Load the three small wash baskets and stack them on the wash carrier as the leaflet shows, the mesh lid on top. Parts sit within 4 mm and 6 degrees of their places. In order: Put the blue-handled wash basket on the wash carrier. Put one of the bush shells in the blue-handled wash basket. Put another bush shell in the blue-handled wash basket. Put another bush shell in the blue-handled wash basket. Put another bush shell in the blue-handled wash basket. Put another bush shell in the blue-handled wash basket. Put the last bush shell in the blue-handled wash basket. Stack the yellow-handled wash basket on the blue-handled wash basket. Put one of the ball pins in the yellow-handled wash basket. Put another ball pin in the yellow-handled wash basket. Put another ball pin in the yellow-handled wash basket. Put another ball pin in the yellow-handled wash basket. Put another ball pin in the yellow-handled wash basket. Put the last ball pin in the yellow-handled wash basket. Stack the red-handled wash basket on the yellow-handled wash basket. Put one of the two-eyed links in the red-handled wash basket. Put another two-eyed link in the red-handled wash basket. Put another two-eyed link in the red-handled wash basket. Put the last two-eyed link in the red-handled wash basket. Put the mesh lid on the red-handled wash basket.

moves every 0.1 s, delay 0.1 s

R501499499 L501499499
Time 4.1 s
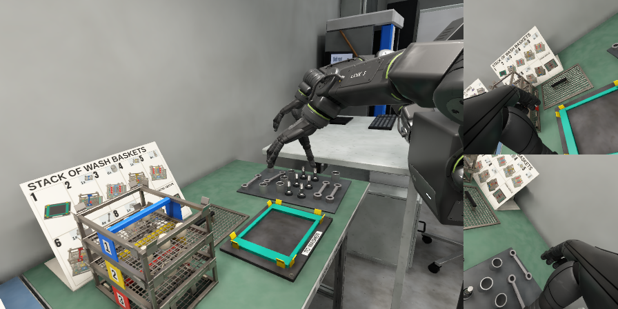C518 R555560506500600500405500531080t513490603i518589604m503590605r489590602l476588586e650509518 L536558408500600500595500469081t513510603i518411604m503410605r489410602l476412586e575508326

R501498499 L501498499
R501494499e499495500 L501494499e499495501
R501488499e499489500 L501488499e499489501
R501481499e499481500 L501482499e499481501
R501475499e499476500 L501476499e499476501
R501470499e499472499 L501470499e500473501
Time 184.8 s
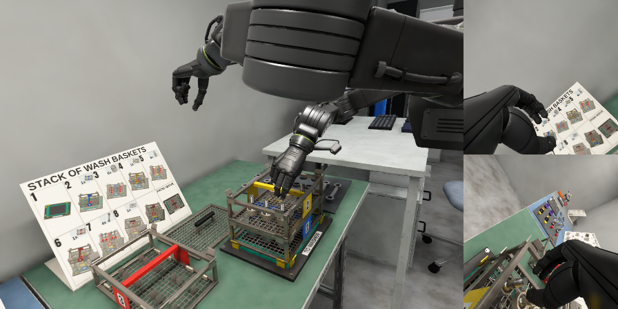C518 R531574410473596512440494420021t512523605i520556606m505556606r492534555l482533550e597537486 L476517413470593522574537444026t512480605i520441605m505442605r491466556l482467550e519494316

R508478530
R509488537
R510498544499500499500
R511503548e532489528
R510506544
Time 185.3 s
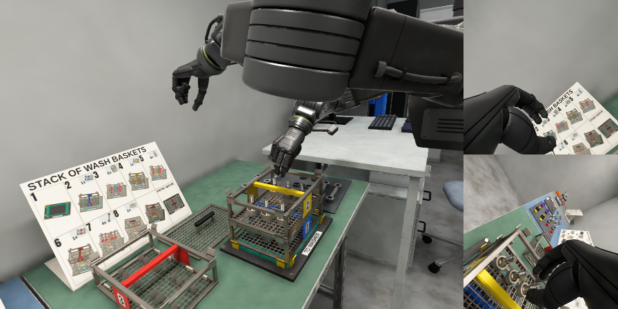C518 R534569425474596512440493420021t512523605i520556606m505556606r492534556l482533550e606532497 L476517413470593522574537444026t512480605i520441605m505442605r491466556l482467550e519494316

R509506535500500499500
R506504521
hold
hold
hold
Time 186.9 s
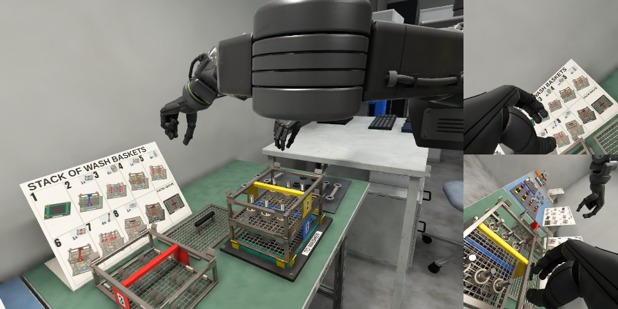C518 R542558456477597510419487442021t512523605i520556606m505556606r492534556l482533550e631524511 L467541405479597513579525444028t512481605i520440605m505441605r491466556l482467550e519500314

R514475542495523502500 L477557479492496491500
R513476541495522503500 L477558479492496491500
R513476540495522503500 L477558480492497491500
R513476540495522504500 L477558480492497491500
R513476539495523504500 L477558480492497492500e489511524
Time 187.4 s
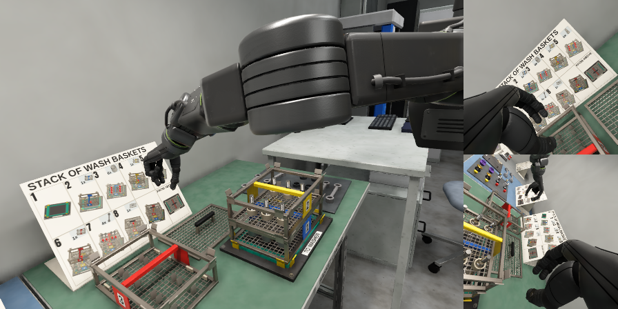C518 R546547474477597510406480473021t512523605i520556606m505556606r492534556l482533550e644520513 L457565396492600501584507446028t512481605i520440605m505441605r491466556l482467550e516505319

R513476539496523504500 L478556480493497493500
R513476539496523504500 L479553481494497494500
R513476539496522505500 L482546483495497495500
R513476540497522505500e518488500 L485536487
R513475541497522506500 L490524491498499498500
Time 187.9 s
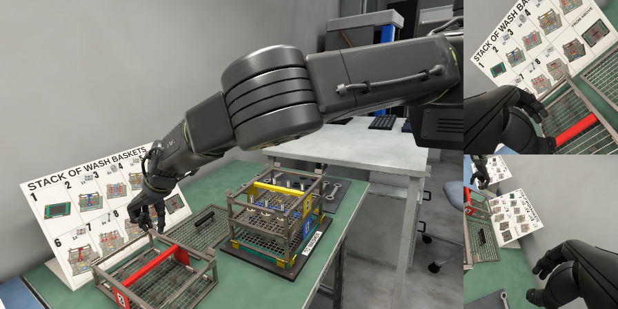C518 R551537490474596511404473506021t512523605i520556606m505556606r492534556l482533550e654516514 L449588387503600492586493450028t512481605i520440605m505441605r491466556l482467550e512511328

R514474541498523506500
R515473543498523506500 L499504498
R515472546499523506500
R515471547499522506500
R515471548499521505500
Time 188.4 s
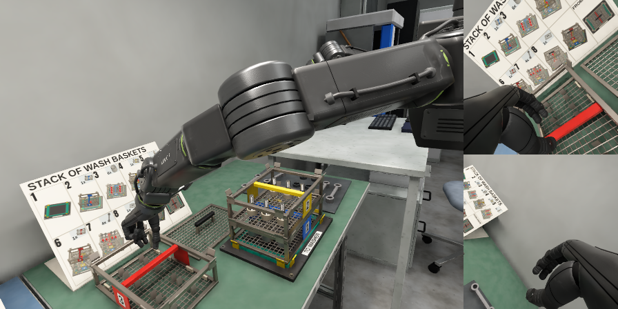C518 R555528507471594516412467535021t512523605i520556606m505556606r492534556l482533550e659512514 L447593386505599491586491450028t512481605i520440605m505441605r491466556l482467550e512512330

R514474543499518504500
R512478536500514503500
R509485524501509503500
R505491512
R503496504
